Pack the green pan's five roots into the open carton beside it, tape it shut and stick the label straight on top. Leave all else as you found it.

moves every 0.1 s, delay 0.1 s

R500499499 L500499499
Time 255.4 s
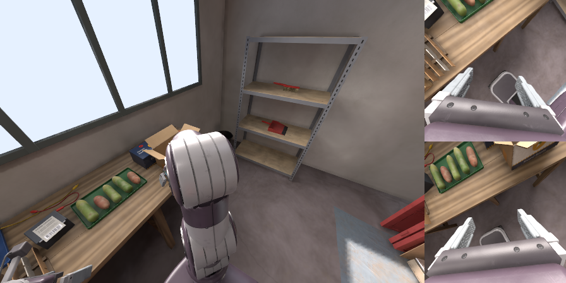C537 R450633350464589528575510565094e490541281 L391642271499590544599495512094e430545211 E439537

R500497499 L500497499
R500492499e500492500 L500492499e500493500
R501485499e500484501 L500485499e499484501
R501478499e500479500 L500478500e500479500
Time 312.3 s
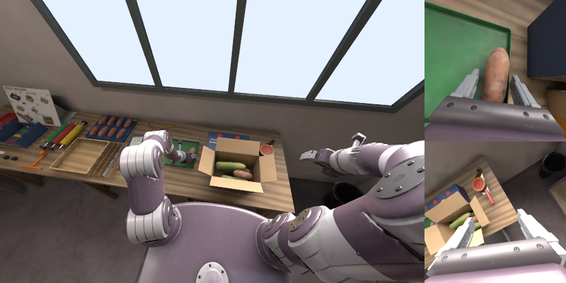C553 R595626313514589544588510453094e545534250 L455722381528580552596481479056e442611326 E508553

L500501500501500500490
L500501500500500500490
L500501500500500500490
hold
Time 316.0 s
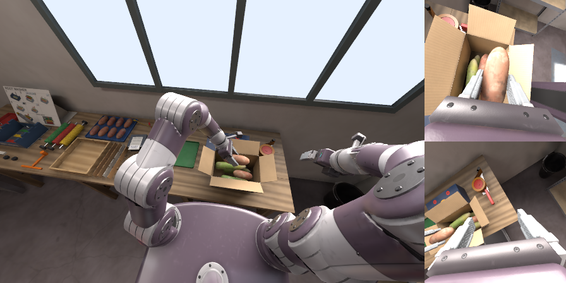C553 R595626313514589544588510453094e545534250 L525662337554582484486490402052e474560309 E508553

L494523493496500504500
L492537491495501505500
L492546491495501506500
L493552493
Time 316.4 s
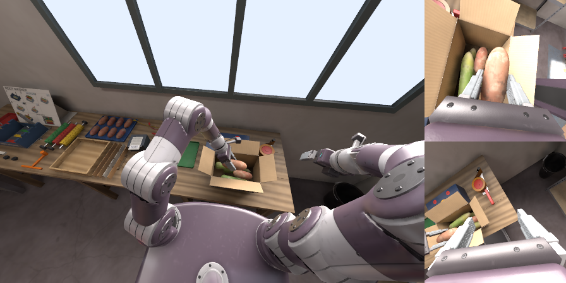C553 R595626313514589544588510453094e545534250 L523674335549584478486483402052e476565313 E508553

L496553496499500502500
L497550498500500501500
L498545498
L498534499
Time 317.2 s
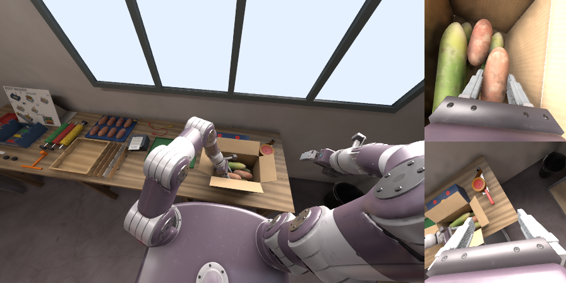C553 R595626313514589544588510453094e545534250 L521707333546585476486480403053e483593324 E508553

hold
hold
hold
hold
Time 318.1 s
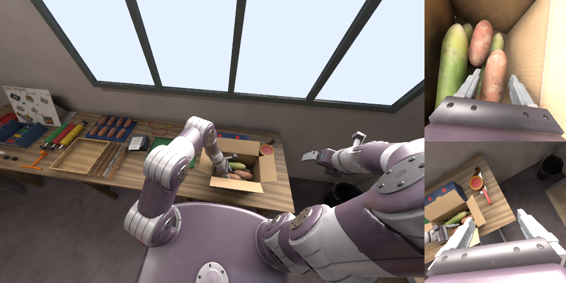C553 R598626312515590540591503459094e547534251 L522704333546585476486480403063e482591324 E508553

R531502496485482484500 L507450505500500500500
R533501498485481483500 L505447505500501500500
R535498500485481483500 L497448507503504503500
R536496502485482482500 L488453508507509506503
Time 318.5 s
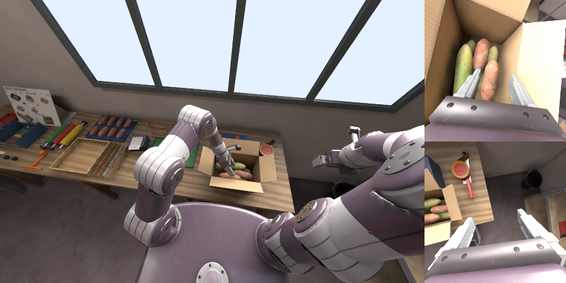C553 R611628311527593526596476485094e553534257 L524684335546586476486481403063e481575319 E508553

R538494504486482482500 L480467513512514510500
R538492507487482482500 L475481517516517512500
R538490511487481481500 L472487521518519513500
R537488515487480481500 L472487523518519514503
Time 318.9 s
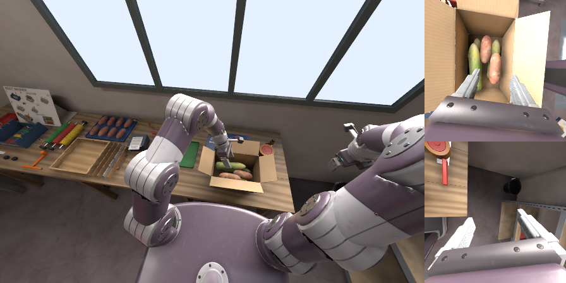C553 R627626313544588517587454518094e560536264 L517670341531594484471494405066e478562312 E508553

R535487518487480481500 L472485524518519514500
R533487521488480481500 L473484524518520513500
R531487525489480482500 L472483525518520514500
R528486527489479483500 L472483526517520515504
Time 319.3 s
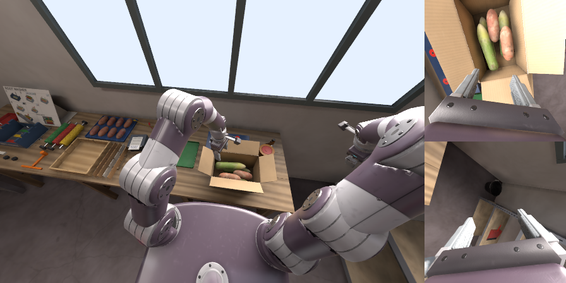C553 R643622321561577516562440550094e565539270 L506664351512599503445509417069e476556307 E508553

R522488531490477484500 L472481526516521515500
R516492535491476485500 L473481526515521515500
R508496539492474488500 L473481527515521516500
R502498542492473490500 L474480528515521516504
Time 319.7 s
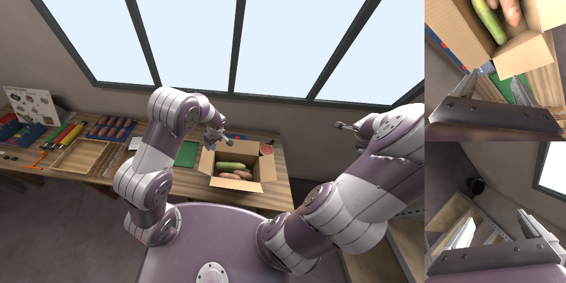C553 R653618334571566527528439574094e570543276 L495657361496597525421512440073e473553303 E508553

R497501543493472492500 L475480529515521515500
R493503542494472492500 L477481529514522514500
R489503540494472492500 L482484528512523512500
R487504538494472492500 L486486527511525508505
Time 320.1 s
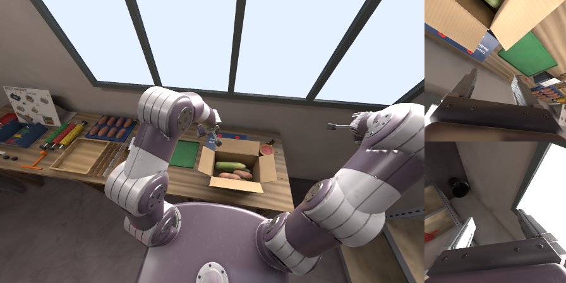C553 R653619352564561547489447584094e575548281 L485649373487587547405503469077e470551301 E508553

R485505537494472492500 L492491524509527504500
R483506535494472492500 L497495519506529501500
R482507532495472492500 L499499515504529499500
R480508530495472491500 L500501513503529499504
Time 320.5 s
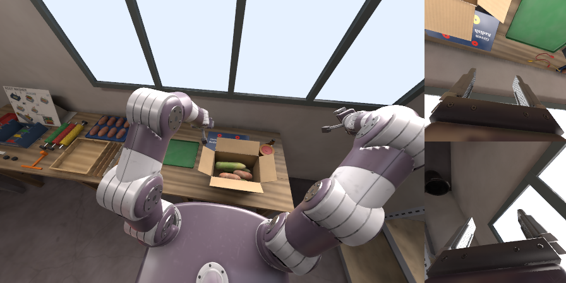C553 R648622368549560564450459576094e578554286 L482646384502580560400497507082e464552301 E508553

R478509527495473491500 L500503510503529499500
R477510525496473491500 L498506508503528499500
R475512522496472491500e507520510 L497508505503528500500
R474513519496472490500e507520510 L496510502502528501504
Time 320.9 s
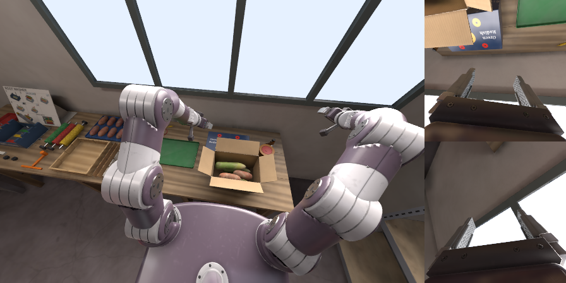C553 R640627380529560575420473553094e582560290 L482648388528578556412497548086e458553308 E508553

R473516515496472490500e507518511 L494513499500529501500
R474515512496473491500e508516511 L493515498499528501500
R473518508496472491500e508517511 L491518496499529501500
R474519505496472492500e508518511 L489519494499528501504
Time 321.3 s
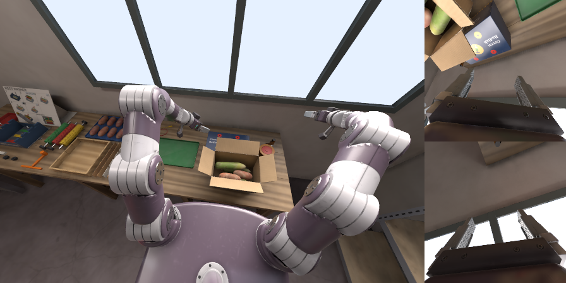C553 R629633387506563578402488517094e584568294 L480653389548578540440495580090e451559317 E508553

R474520501496472492500e507518511 L487520492498528501500
R474521498496473492500 L485521490498528502500
R475521495496473493500 L484521490498528502500
R476521492496472493500 L483520490497527502500
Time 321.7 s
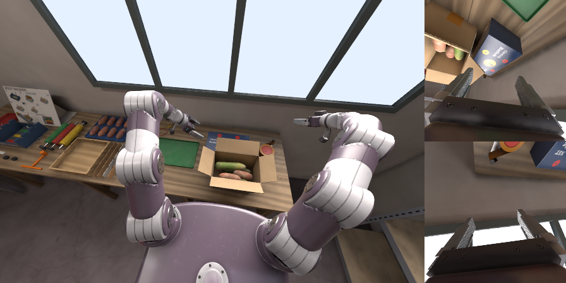C553 R618643388483568571403501477094e587575298 L475662385558580515479497598094e445569326 E508553

R476523489496472494500 L485517490497522502500
R477522487496473495500 L489511493498515502500
R479523482496472495500 L494506495499508501500
R481523479496471496500
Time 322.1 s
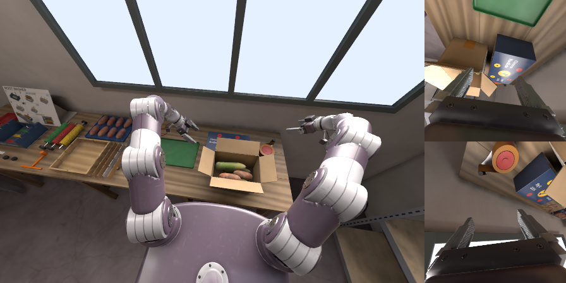C553 R609652384464574556420507440094e589582302 L469669382557582493512500599094e442579332 E508553

R482523476496471497500
R483522474495472497500
R485521472495472498500
R487520472495473499500
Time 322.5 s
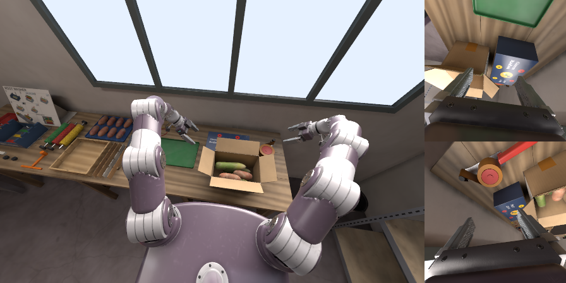C553 R601662375449580533453506412094e591590306 L468670382557582491514501599094e442580333 E508553

R490516476495478499500
R493511482497485500500
R496505489498492500500
hold
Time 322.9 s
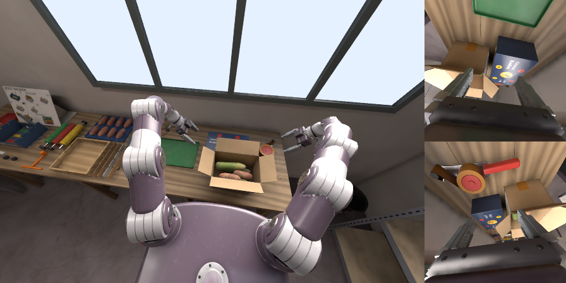C553 R597670365443582510484501401094e591596308 L469670382557582492514501599094e442580332 E508553

hold
hold
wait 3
R498498498
hold
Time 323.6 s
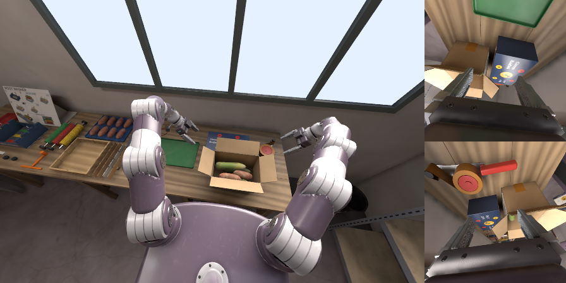C553 R597670365443582508486500401094e591597309 L469670382557582492514501599094e442580333 E508553

hold
hold
R497511499 L503511498
R494524499 L507523497
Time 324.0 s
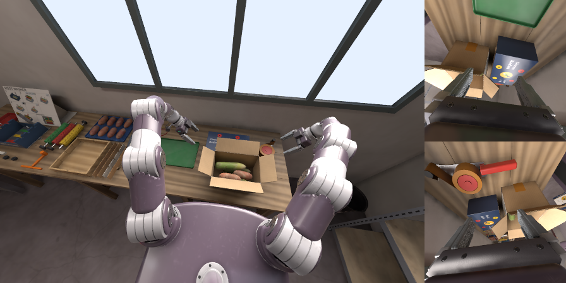C553 R596670364443582508486500401094e591596309 L469670382557582492514500599094e442580333 E508553

R489533500 L512531496
R483534501 L518532495
R473523502 L526521494
R466507503 L533506493
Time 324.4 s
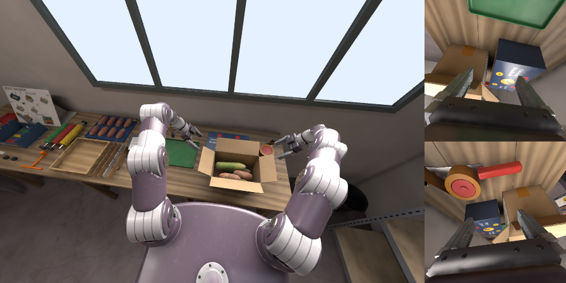C553 R591684365443582507486499401094e590602310 L475684380557582491514501599094e444587335 E508553

R467492503 L532492494
R470485502 L528485494
R468484503 L530484494
R464490504 L534489494
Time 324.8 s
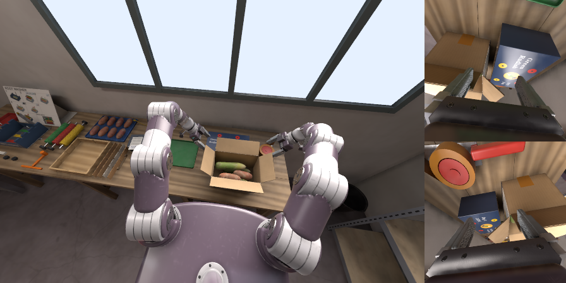C553 R578680367443582508486500401093e583596313 L488679379557582491514501599093e453584335 E508553

R463496505 L538496494
R466497503 L535498494
R468503501 L531504492
R471508501e485506503 L526509493e511504500
